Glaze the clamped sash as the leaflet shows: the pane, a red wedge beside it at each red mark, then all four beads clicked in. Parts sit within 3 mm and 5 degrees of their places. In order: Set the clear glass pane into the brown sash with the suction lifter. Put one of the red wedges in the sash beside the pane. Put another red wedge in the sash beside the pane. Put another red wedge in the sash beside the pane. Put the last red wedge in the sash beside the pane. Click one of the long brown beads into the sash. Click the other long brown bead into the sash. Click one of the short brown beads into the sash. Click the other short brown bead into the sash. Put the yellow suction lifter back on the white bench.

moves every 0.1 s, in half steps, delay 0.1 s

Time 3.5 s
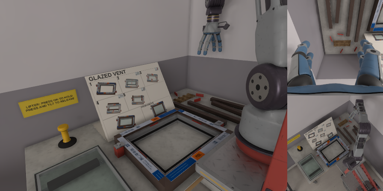C522 R591532479500600500420500440126t518426647i518574647m482574647r482426647e589441388

hold
R487496484500498500500t500504500i500496500m500496500r500504500
R469490461500494500500t500507500i500493500m500493500r500507500
R447488432498490499500t500510500i500490500m500490500r500510500
R430496409498488499500t500510500i500490500m500490500r500510500
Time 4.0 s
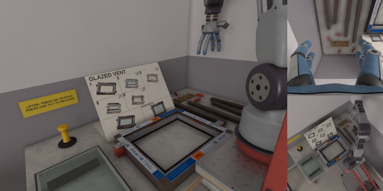C522 R587530474500600500422500438120t518432647i518568647m482568647r482432647e588440385

R419502394498490499500t500508500i500498500m500498500r500502500
R419506389498490499500t500506502i500487502m500487502r500513502
R418510391498490499500t500494500i500500499m500500499r500501500
R418510391498490499500t500496499i500498499m500498499r500502499
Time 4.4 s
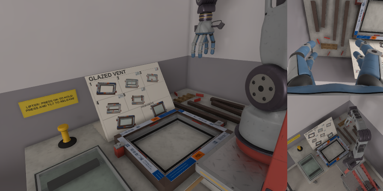C522 R571531453501600499427500432100t518441648i518558648m482558648r482442648e585435368

R417510393498492499500t500501498i500502498m500502498r500498498
R417512393497492501500t500505500i500499500m500499500r500499500
R418514391497492501500t500517501i500477501m500477501r500522501
R418514391497492501500t500502500i500499500m500499500r500501500
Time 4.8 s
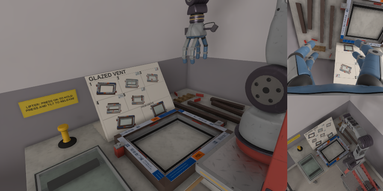C522 R554533431502600499431501428100t518441647i518558647m482558647r482442647e587434352

R417514393497492501500i500504499m500504499r500497499
R416514392497492501500
R416514392497492501500
R417516393498492499500t500499500i500502500m500502500
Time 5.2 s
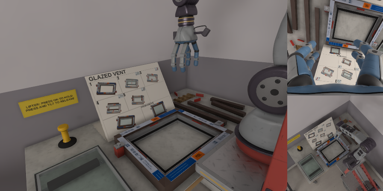C522 R540536411503600499435501424097t518443647i518556647m482556647r482444647e591434344

R417518393497490501500
R416518392497490501500
R415518394497490501500
R417520395497492501500
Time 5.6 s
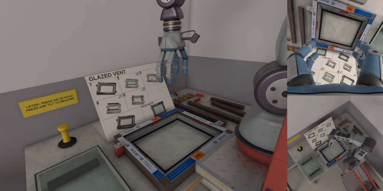C522 R523539389504600499440501420100t518442647i518558647m482558647r482442647e593434345

R424522402496492500500
R432522414496492500500
R447522436497492501500
R461522453497492501500
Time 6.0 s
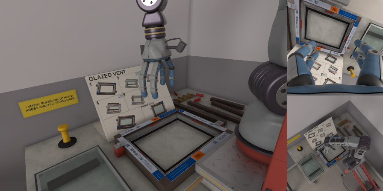C522 R507544368505600498445501416100t518442647i518558647m482558647r482442647e585434349

R476516475
R489508489
hold
hold
hold
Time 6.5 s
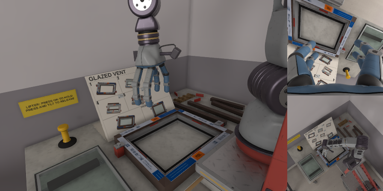C522 R503547363505600497448500415100t518442647i518558647m482558647r482442647e580434350

B498500501
B489500505
B475500513
B463500518
B462500519
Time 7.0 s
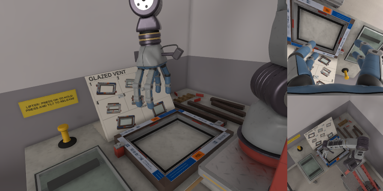C522 R504547358505600497449500414100t518442647i518558647m482558647r482442647e581434346

B474501513
hold
hold
R499500502
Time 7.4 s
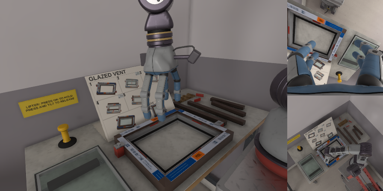C522 R509547344505600497452500412100t518442647i518558647m482558647r482442647e586434335

hold
hold
hold
R473498512t500503500i500499500m500499500r500501500
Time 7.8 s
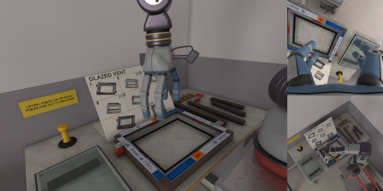C522 R508547345505600497452500412100t518442647i518558647m482558647r482442647e585434336

R441498525502498501500t500506500i500495500m500495500r500505500
R409510540502496501500t500509500i500492500m500492500r500508500
R394520548501496503500t500510500i500489500m500489500r500511500
R383530555i500489500m500489500r500511500
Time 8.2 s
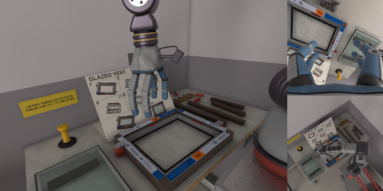C522 R498547349504600498453500412091t518448647i518554647m482554647r482446647e576435337

R381532554501498503500t500505500i500488500m500488500r500512500
R382534552501496503500t500504500i500488500m500488500r500512500
R382536552t500505500i500488500m500488500r500512500
R384536553501498503500t500507500i500495500m500495500r500505500
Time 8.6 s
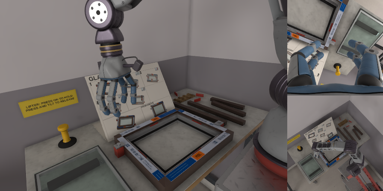C522 R474553360504600498455500411069t518456647i518540647m482540647r482460647e552443344

R382538552501498503500t500508500i500495500m500495500r500505500
R384538553503498503500t500509500i500497500m500497500r500503500
R382540552503498503500t500505500i500497500m500497500
R385540551501498503500t500501500
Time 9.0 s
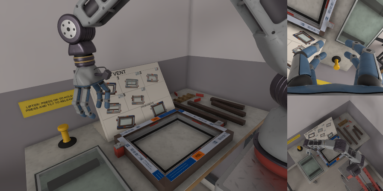C522 R451561370503600499457500410052t518465647i518533647m482533647r482467647e531456350

R383542550500496504500t500506499i500489498m500489498r500511498
R385542551t500502500i500499500m500499500r500501500
R390542549t500506499i500494499m500494499r500506499
R403542543501498503500t500499501i500505501m500505501r500495501
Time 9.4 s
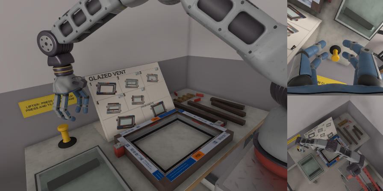C522 R427569381502600499459500409041t518470646i518526646m482526646r482474646e513476357

R420540535t500499500
R441534525503498503500
R462528517i500502500m500502500
R482514507501498503500
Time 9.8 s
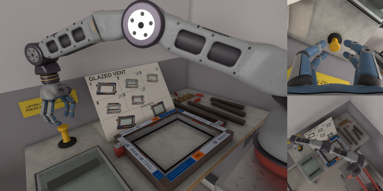C522 R411577388501600499460500409045t518469647i518531647m482531647r482470647e500500362

R492506503
hold
hold
hold
R502520501
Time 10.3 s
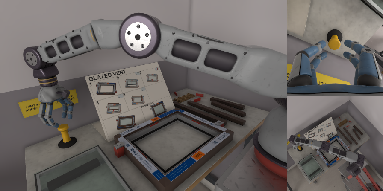C522 R408579389500600500460500408046t518469646i518531647m482531647r482469647e498504363

R502540501
R501554503
R500554500t500501500i500498500m500498500r500502500
R500556500t500505500i500495500m500495500r500505500
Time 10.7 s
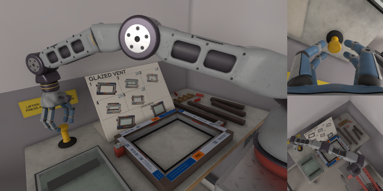C522 R409586389500600500460500408046t518469646i518531647m482531647r482469647e498505363

R500554500r500505500
R500544500t500505500i500495500m500495500r500505500
R500534500t500504500i500495500m500495500r500505500
R500518500t500504500i500495500m500495500r500505500
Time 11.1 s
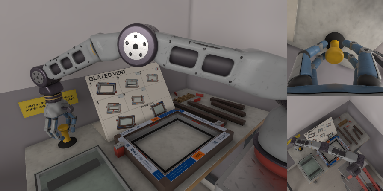C522 R409596389500600500460500408036t518474646i518527647m482527647r482474647e497510363

Rt500504500i500495500m500495500r500505500
Rt500504500i500495500m500495500r500505500
Rt500504500i500495500m500495500r500505500
Rt500504500i500495500m500495500r500505500
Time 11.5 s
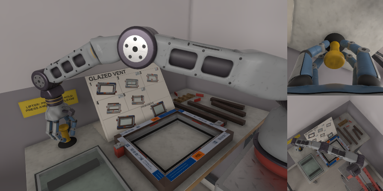C522 R409599389500600500460500408026t518479646i518521647m482521647r482480647e496511364

Rt500504500i500495500m500495500r500505500
Rt500504500i500495500m500495500r500505500
Rt500504500i500495500m500495500r500505500
Rt500504500i500495500m500495500r500505500
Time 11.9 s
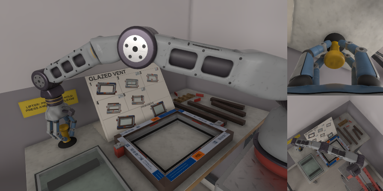C522 R409599389500600500460500408015t518484646i518515647m482515647r482485647e496511364

Rt500504500i500495500m500495500r500505500
Rt500504500i500495500m500495500r500506500
Rt500504500i500495500m500495500r500506500
Rt500504500i500495500m500495500r500506499
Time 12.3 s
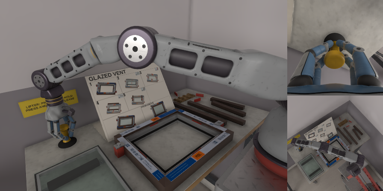C522 R409599389500600500460500408004t518489646i518509647m482509647r482490647e496511364

Rt500505500i500496500m500496500r500504499
Rt500505500
R501486498t500512494i500481490m500481490r500521490
R501460498t500523486i500465477m500466477r500535477
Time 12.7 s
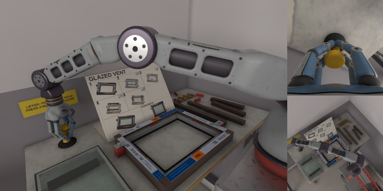C522 R409599389500600500460500408000t519493647i518507648m482507648r482492648e496511364

R514444478500496500500
R535446443500490500500r500533478
R556460411500486500500t500524485i500464475m500464475r500536475
R566470397500488500500t500526483i500461471m500461471r500539471
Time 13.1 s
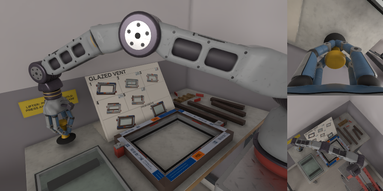C522 R412590384500600500463500407000t519495646i518505646m482505646r482495647e499500360

R567480394500488500500t499529480i500458466m500458466r500542466
R567482394500488500500
R567484394499490497500m500458467
R567484394499490497500
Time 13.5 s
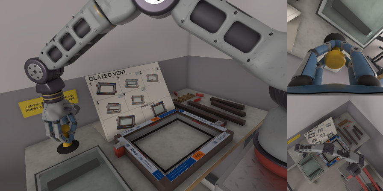C522 R425585363499600500472500404000t519495646i518505646m482505646r482495646e509479349

R567488394498490499500
R566490396500488500500
R561494404500490500500
R552498418499490497500
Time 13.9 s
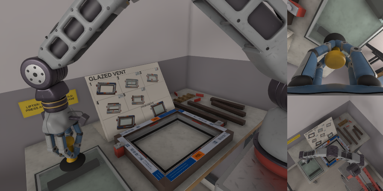C522 R437583344499600500477500403000t519496646i518505646m482504646r482495646e517467338

R542504437499492497500
R528512455498492499500
R515510474500494500500
R507506490
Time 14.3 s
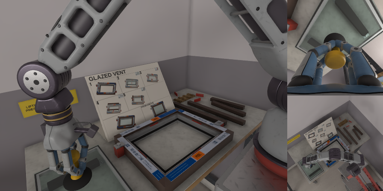C522 R447583329500600500484500401000t519496646i518505646m482504646r482495646e522462331

hold
R500500500498500499500
hold
hold
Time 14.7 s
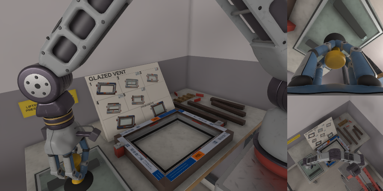C522 R448584327500600500486500401000t519496646i518505646m482504646r482495646e522462331

hold
R502512501
R503522503
R505528504
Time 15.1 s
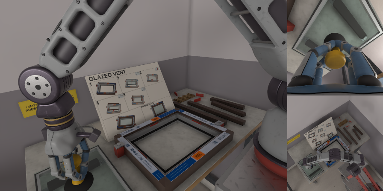C522 R448586327500600500486500401000t519496646i518505646m482504646r482495646e522462331

R504524502
R500524500
R500522500
R500526500t500528481
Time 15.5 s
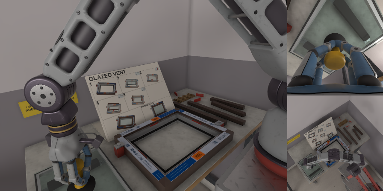C522 R449590327500600500486500401000t519496645i518505646m482504646r482495646e520464331

R500526500
hold
R500518500i500458467
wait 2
R500490500
R500458500
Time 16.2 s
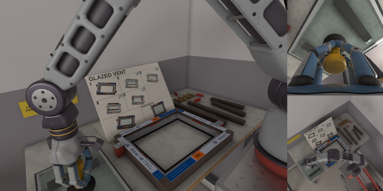C522 R449592327500600500486500401000t519496645i518505646m482504646r482495646e519465331

R502426501500502500500
R505410504500508500500
R516418513500524500500r500543466
R533428525502538501500
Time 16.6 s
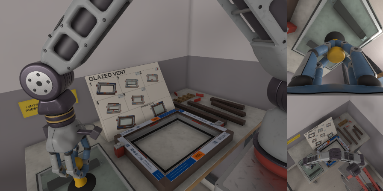C522 R449582327500600500484500401000t519495645i518504646m482505646r482496646e524460331

R553438540502546501500m500457466
R569452551500548500500
R579466560500550500500
R585482565500548500500
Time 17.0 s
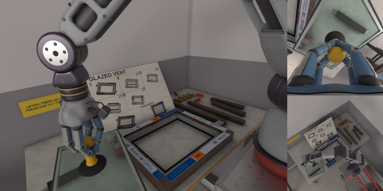C522 R459570335499600500456500410000t519495645i518504646m482505647r482496646e536451335

R589486566500548500500
R591490567500548500500
R593492568501546498500
R593494568501546498500
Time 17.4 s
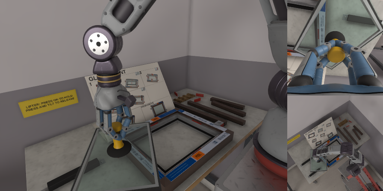C522 R476569348499600500428499430000t519495645i518504646m482505647r482496646e549444340

R592496570501546498500
R590500569501546498500
R591502567501546498500
R591504567500546500500
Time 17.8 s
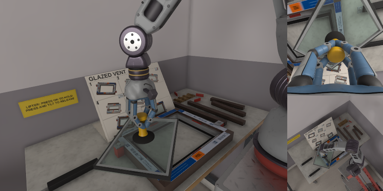C522 R493569361499600500412499453000t519495645i518504646m482505647r482496646e560440344

R589506566500546500500
R583508561500546500500
R571512552501544498500
R558512542501542498500
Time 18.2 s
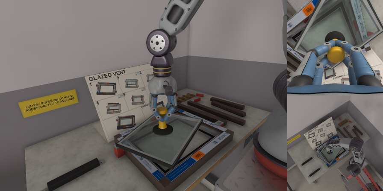C522 R513573376499600500401499488000t519495645i518504646m482505647r482496646e569438348

R536510528501532498500
R518506514501522498500
R505500504500512500500
R501496503500504500500
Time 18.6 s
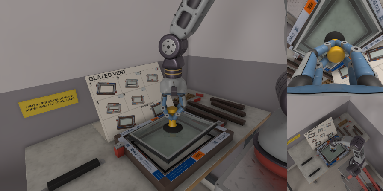C522 R522576382500600500401500512000t519495645i518504646m482505647r482496646e570438350

R500492500
hold
hold
Rm500457465
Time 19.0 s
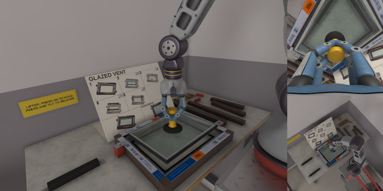C522 R522577382500600500401500514000t519495645i518504646m482505647r482496646e569438351

hold
hold
R504492500506506502500
R506494501510510507500
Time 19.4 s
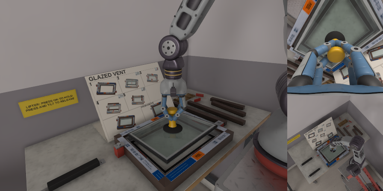C522 R522577382500600500401500514000t519495645i518504646m482505647r482496646e569438351

hold
R503494499
R501500498
R501510498
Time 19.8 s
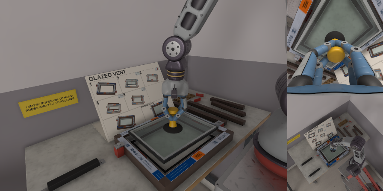C522 R522577383497600505402496518000t519495645i518504646m482505647r482496646e571437349

R500516500
R500514500
R500512500
R500512500
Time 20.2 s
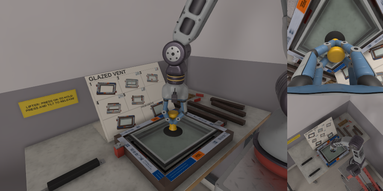C522 R522581382497600505402497518000t519495645i518504646m482505647r482496646e567439352

R500508500
R500504500
R500498500502500501500
hold
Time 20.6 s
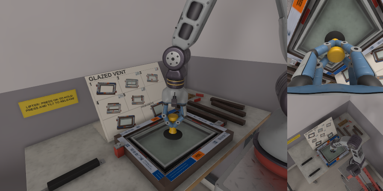C522 R522585383497600505402496518000t519495645i518504646m482505647r482496646e564440354

hold
hold
R501492498
hold
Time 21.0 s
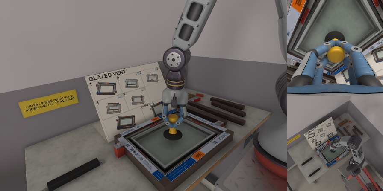C522 R522585383497600506402496518000t519495645i518504646m482505647r482496646e564440354

hold
hold
hold
hold
R501494498503498499500
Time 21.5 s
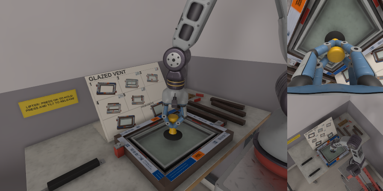C522 R522585382497600505402496518000t519495645i518504646m482505647r482496646e564440354

hold
R499496497
R500496500
R500498500
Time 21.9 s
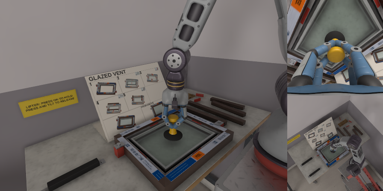C522 R522585382498600507402496517000t519495645i518504646m482505647r482496646e564440353

R502498501
R501500498
R501500498
R501500498
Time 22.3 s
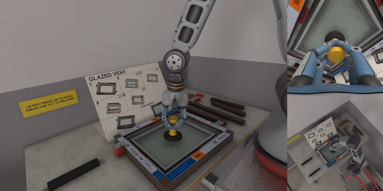C522 R522586382497600507402496517000t519495645i518504646m482505647r482496646e563440354

hold
hold
hold
R500492500
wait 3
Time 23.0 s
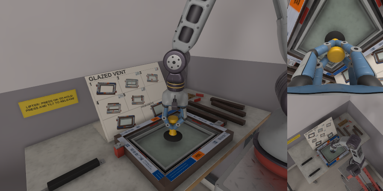C522 R522586382498600507402496517000t519495645i518504646m482505647r482496646e563440354

hold
R500492500
Rt499527481i500459467r500541466
Rm500458465
Rt499526481i500460467m500459465r500540466
R500500500t499520486i500467476m500466474r500533475
Rt500506495i500488493m500488492r500512492
Rt500496500i500504501m500504501r500496500
Rt500496500i500506501m500505501r500495500
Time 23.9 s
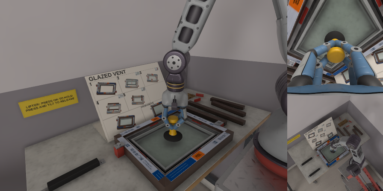C522 R522587382497600507402496517000t519494645i518504646m482505646r482496646e562441354

Rt500496500i500506501m500505501r500495501
Rt500497500i500506501
Rt500497500i500505501m500503500r500498500
Rt500495501i500508501m500506500r500494500
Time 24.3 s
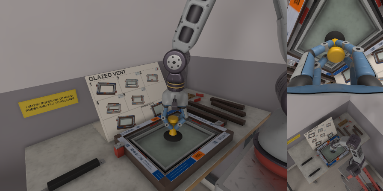C522 R522586382497600507402496517004t519489645i518509646m482510647r482491647e563440354

Rt500492501i500509500m500508500r500491500
Rt500490501i500510500m500510500r500489500
Rt500489501i500510500m500510500r500489500
Rt500489500i500511500m500511500r500489500
